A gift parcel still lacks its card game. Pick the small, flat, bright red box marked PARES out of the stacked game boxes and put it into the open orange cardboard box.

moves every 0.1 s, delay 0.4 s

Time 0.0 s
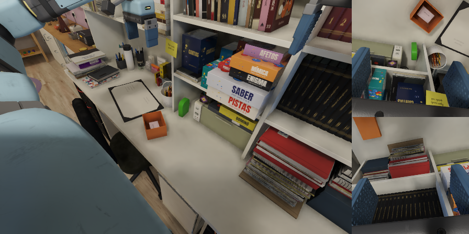C543 R555523302500600500431500573094e623498232 L473544387500600500431500573094e382528359

hold
L506502501501500499500
L516505503501500496500
L528509505502500493500e510494507
L538512507504499490500e514492509
L543515508504499489500e518492511
L546514509504499488500
L547515509504499488500
L547514509505499488500
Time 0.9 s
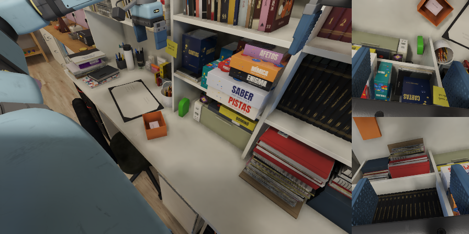C543 R555523302500600500431500573094e623498232 L483547388507600503431503572094e385526361

L547514508505498487500
L547514508505498487500
L546514509504498488500
L543513509504498488500e526492510
L536511507504498490500e520491507
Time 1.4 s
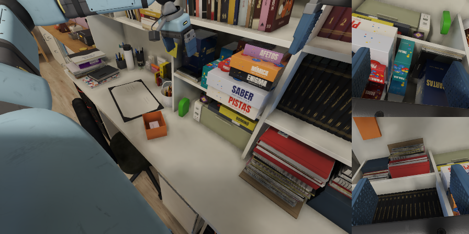C543 R555523302500600500431500573094e623497232 L508555393528595511431512571094e396520367

L526507505503499493500
L515504502501499496500
hold
L500500501501500499500
hold
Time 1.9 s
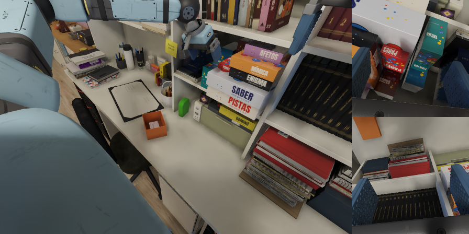C543 R555523302500600500431500573094e623497232 L531562397546587519432521570094e410515373

L500500500500500500460
L502500502501500498460
L504501504502499494460
L506502507503498490500
L508502511505497487460
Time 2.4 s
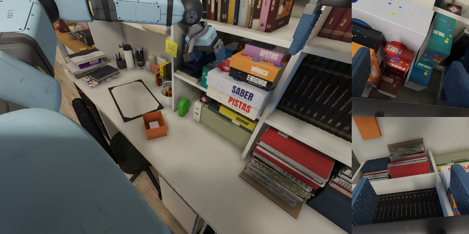C543 R555523302500600500431500573094e623498232 L533563398548585520432522570094e412515374

L510502512506496486478
L511502512506496485500
L510502512506495484500
L510501513505495484500
L510501513505495484500
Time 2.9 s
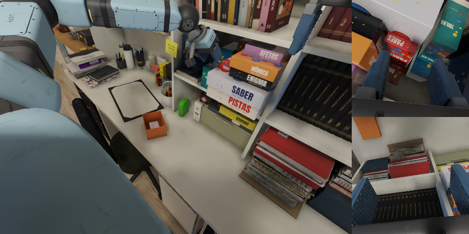C543 R555523302500600500431500573094e623498232 L537563402561575527434529569039e410518374

L510502513506494485500
L511504513506494486500
L513506514505494487500
L513507514504495489500e512519506
L512508513504496491500e511516505
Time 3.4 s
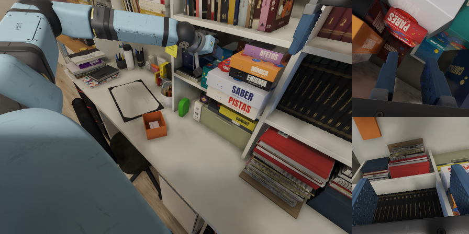C543 R555523302500600500431500573094e623498232 L543564409576551540438541566032e410524374

L508508509503497494500
L504508504
L501506501
L500505500
L498503498
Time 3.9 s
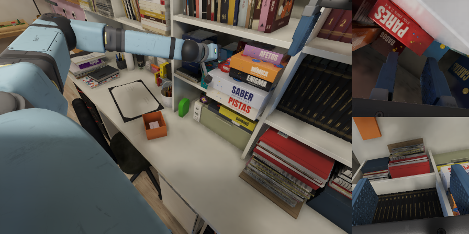C543 R555523302500600500431500573094e623497232 L549568416580531551441548564032e414534377

L495502494
L490502490
L486502488
L484502486
L483502485
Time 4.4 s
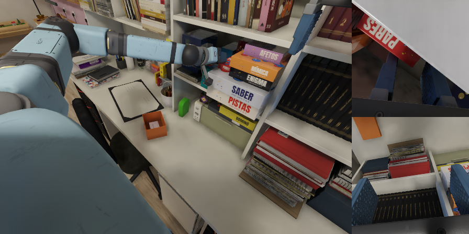C543 R555523302500600500431500573094e623498232 L549571416580529552441549564032e415537378

L484502485
L484502485
L486502487
L489502491
L493499493499501503500
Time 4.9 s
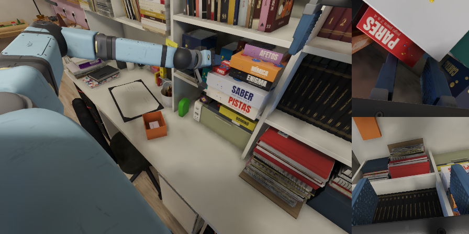C543 R555523302500600500431500573094e623498232 L542571409580529552441549564032e407539375

Re500500500 L497494496499503506540e497488498
L499489497498504510540
L500485496497505514540
L500489494497506516527
L501495494496506516500
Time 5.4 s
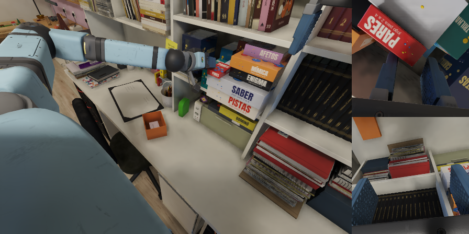C543 R555523302500600500431500573094e623498232 L536570403580532551440548564032e401539372

L502499494495506517500
L502501493496505517500
L501501493496504517500
L501500493495504517500
L501500493495504517500e520483505
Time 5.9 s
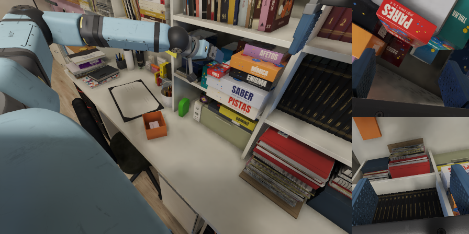C543 R555523302500600500431500573094e623498232 L536565401573556540436535568082e402529372

L501500493495503517500e519481504
L501500493495503517500
L501500493495502517500
L500499493495501517500
L500499494496501516500
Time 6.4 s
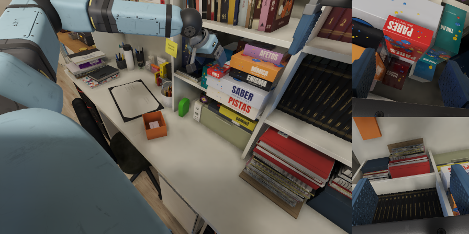C543 R555523302500600500431500573094e623498232 L536565396553579529433519572082e411522375

L500499495496501514500
L500499496497500510500
L500499498498500506500
L500500499
hold
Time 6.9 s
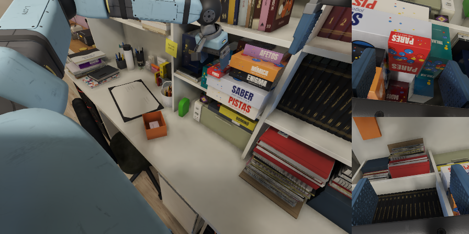C543 R555523302500600500431500573094e623497232 L536565393527594520432504573082e423513377

hold
L500501500
L502507502501499500500
L504514504e506500501
L505518505500499500500
L506518505500499500500
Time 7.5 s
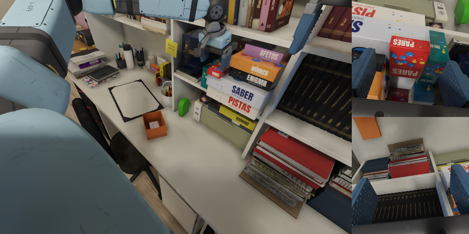C543 R555523302500600500431500573094e623498232 L537565392519597517432501573082e428511377

L505517504500499500500
L504514503500499500460
L502508502500499500460
L501504500500500500460
L500502500501500500460
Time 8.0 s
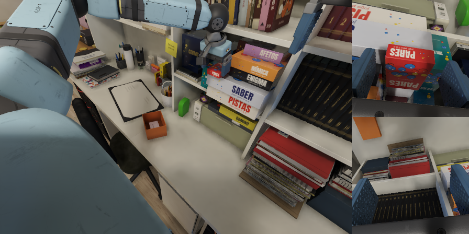C543 R555523302500600500431500573094e623497232 L539573394519597518430500572082e431512378

L500501500500500500490
L500501500500500500490
L500501500500500500490
hold
hold
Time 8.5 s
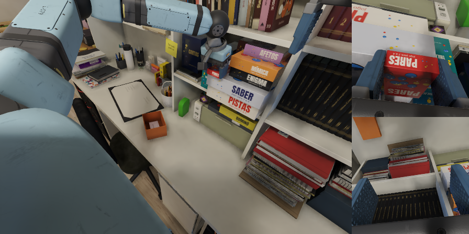C543 R555523302500600500431500573094e623497232 L540576395519596519430500571059e433514379

hold
L494494495
L487488487
L476489477e475496494
L466495470
L460503470500497500500
L457511476500493501500
L459521492499489501500
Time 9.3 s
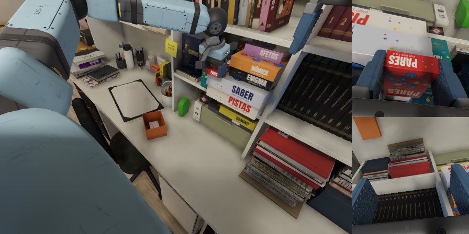C543 R555523302500600500431500573094e623497232 L537573392519596519430500571059e429513378

L462530507499485500500
L466534516500482500500
L470535520500481500500
L471535521500481500500
L471534521500482500500
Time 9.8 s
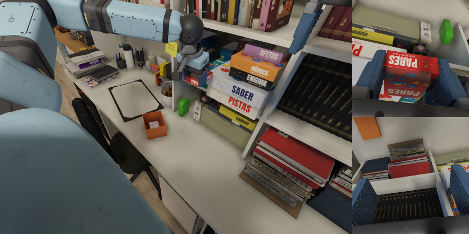C543 R555523302500600500431500573094e623498232 L516577380516596521423499564059e409520374

L471534521500482501500e485520494
L471534521500482501500e487517494
L471535522500482500500e489510494
L472534521501482500500
L471534520501482500500
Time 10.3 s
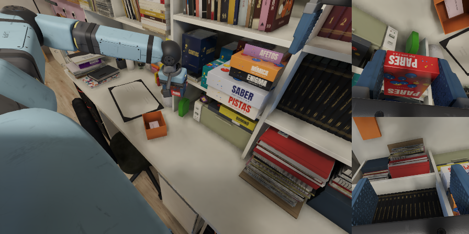C543 R555523302500600500431500573094e623497232 L498596390509597525406500533059e397530369

L471534520500482500500
L472533520500482500500
L474531519500484500500
L479524515500487500500
L486516510501491500500
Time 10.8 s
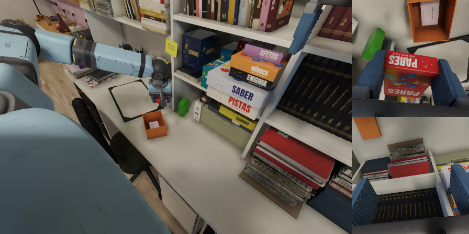C543 R555523302500600500431500573094e623497232 L484614401500597526400499502059e392537367

L493508504501496500500
L498502501500499500500
hold
L501499500
hold
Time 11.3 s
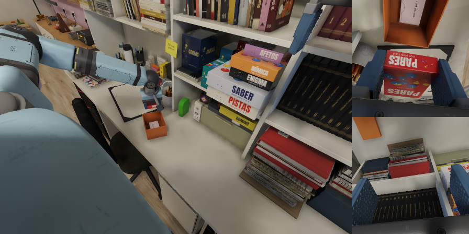C543 R555523302500600500431500573094e623497232 L470630411492597525404500472059e391539366

hold
L501511500
L501524500
L501536500e514510507
L502544500500501499500e517514509
L502547499
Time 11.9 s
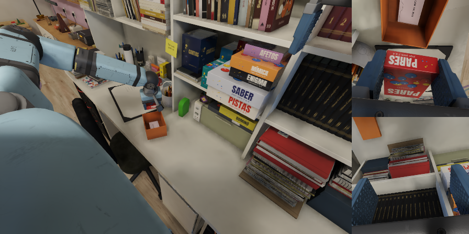C543 R555523302500600500431500573094e623498232 L469631412492597525405500470059e391540366

L501546499
L501543499
L500539500
L500532500
L500524499
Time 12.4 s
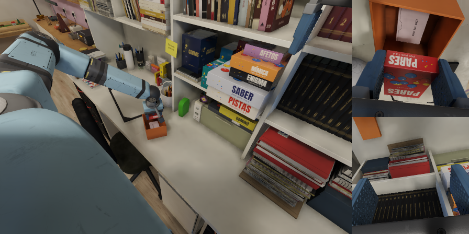C543 R555523302500600500431500573094e623498232 L470652412493597525404500471059e400545371

L500515499
L500508500500500500510
L499503500
L500501500
hold
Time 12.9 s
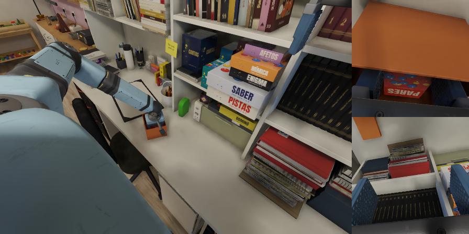C543 R555523302500600500431500573094e623498232 L470672411493597525404500471059e411553375

hold
hold
hold
hold
L500489500
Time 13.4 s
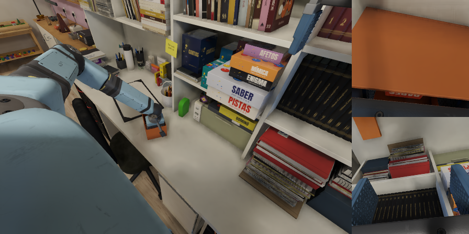C543 R555523302500600500431500573094e623498232 L470674411493597525404500471069e412555375

L500477500
L500465500
L500456500500500500525
L500451500
L500451500e477482490
L500453500
L500456500
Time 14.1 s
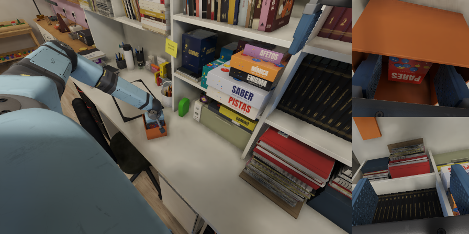C543 R555523302500600500431500573094e623498232 L470665411493597525404500471069e406551374

L500465500
L500476500
L500489500
L501497501
hold
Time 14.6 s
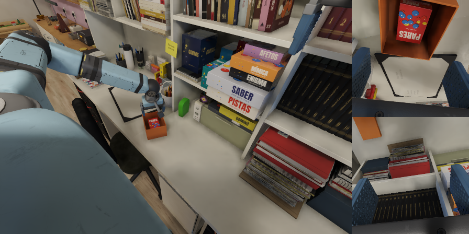C543 R555523302500600500431500573094e623498232 L470638411493597525404500471094e393543368

hold
hold
hold
hold
hold
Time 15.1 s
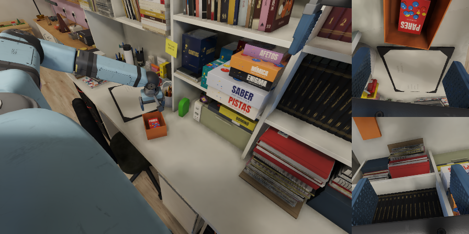C543 R555523302500600500431500573094e623498232 L470632411493597525404500471094e391542366

hold
hold
hold
hold
hold
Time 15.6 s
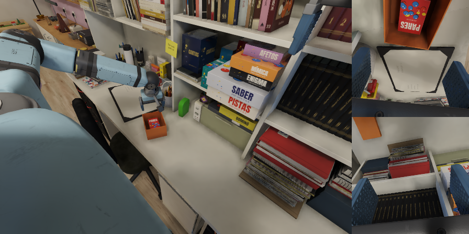C543 R555523302500600500431500573094e623498232 L470632411493597525404500471094e391542366

hold
hold
hold
hold
hold
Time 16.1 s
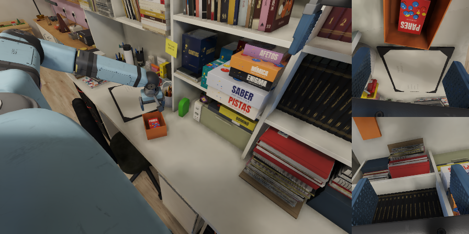C543 R555523302500600500431500573094e623498232 L470632411493597525404500471094e391542366

done
